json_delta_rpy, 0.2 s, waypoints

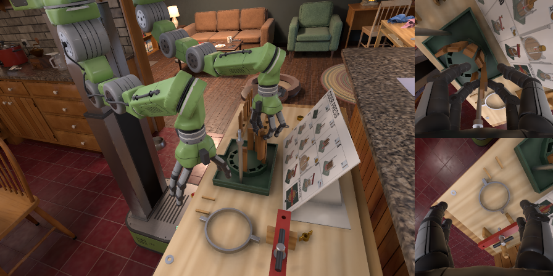R 510 -391 231, 0 0 -100, 60 80 0, 126, tips 18 -74 147, 18 74 147, -18 74 147, -18 -74 147. L 627 -86 203, 0 -1 -100, 87 -50 1, 46, tips 18 31 147, 18 -31 146, -18 -12 147, -18 13 147. Base. Camera 716 -755 668, -35 74 -58, 93 35 -11

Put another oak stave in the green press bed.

{"right": {"position": {"x": -0.3, "y": -0.4, "z": 0.0}, "index": {"index_x": 0.0, "index_y": -0.1, "index_z": 0.0}, "middle": {"middle_x": 0.0, "middle_y": -0.1, "middle_z": 0.0}, "ring": {"ring_x": 0.0, "ring_y": 0.1, "ring_z": 0.0}}, "left": {"position": {"x": 1.1, "y": -0.3, "z": -36.5}, "rotation": {"roll": -0.1, "pitch": -0.4, "yaw": 0.0}, "thumb": {"thumb_x": 0.0, "thumb_y": 0.1, "thumb_z": 0.0}, "index": {"index_x": 0.0, "index_y": -0.2, "index_z": -0.1}, "middle": {"middle_x": 0.0, "middle_y": 14.4, "middle_z": -5.7}, "ring": {"ring_x": 0.0, "ring_y": -13.7, "ring_z": -5.8}}, "base": {"forward": 0.0, "left": -0.2, "turn_left": 0.0}}
